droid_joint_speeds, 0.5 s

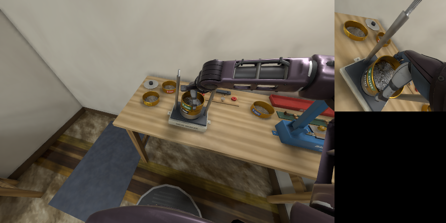R joints 112 31 -110 111 69 -62 74, 511 -25 138, -3 -2 -100, 97 25 -3, 81, tips 14 -17 100, 17 95 100, 3 95 102, -11 92 101, -24 88 86. Torso joints 572. Base. Head 11 50. Camera 127 13 489, 63 12 -76, 19 -98 0

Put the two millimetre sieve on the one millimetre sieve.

[-0.02, 0.00, 0.00, -0.01, -0.02, 0.01, 0.00, 0.00, 0.004, -0.016, -0.004, 0.002, 0.012, -0.005, 0.000, 0.015, -0.003, -0.002, 0.013, -0.004, 0.000, 0.002, -0.002, 0.000, 0.000, 0.000, 0.000, 0.00, 0.00]
